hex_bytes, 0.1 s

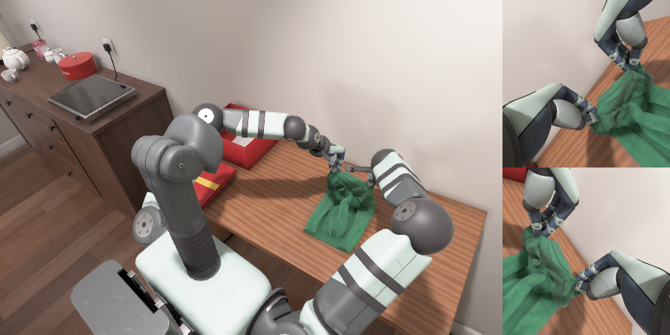R 282 737 694, -10 99 7, 40 -2 92, 0, tips 14 28 104, 18 41 105, 3 39 105, -11 39 102. L 191 733 757, 10 99 -7, -76 3 -65, 0, tips 13 -30 105, 18 -41 105, 4 -39 106, -11 -38 102. Base. Camera 863, -8 67 73, 99 11 0

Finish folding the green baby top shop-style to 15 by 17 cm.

81B7A27EA7E5804801FFF80080080080080080080080080080080080081785C7E3800800800FFF800800800800800800800800800800800800800800800
